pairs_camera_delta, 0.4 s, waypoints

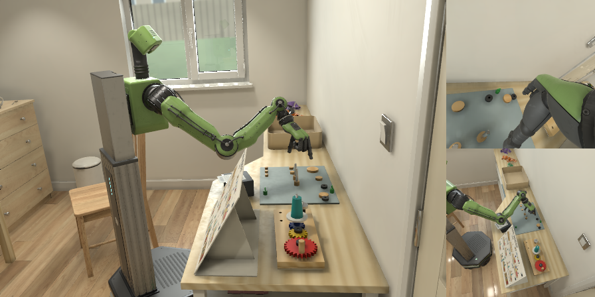R 326 22 1605, 7 94 32, 63 21 -74, 71, tips 16 -12 123, 15 104 124, 7 43 74, -10 40 66. Base. Camera 737, -6 -94 -32

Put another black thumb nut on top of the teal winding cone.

position x=+20 y=+14 z=+3 rotation rx=+0.0 ry=-2.7 rz=-0.4 grip=-23 thumb thumb_x=+0 thumb_y=+16 thumb_z=+1 index index_x=+0 index_y=-14 index_z=+1 middle middle_x=+0 middle_y=+0 middle_z=+0 ring ring_x=+0 ring_y=+0 ring_z=+0 | base forward=+0 left=+0 turn_left=+0.0
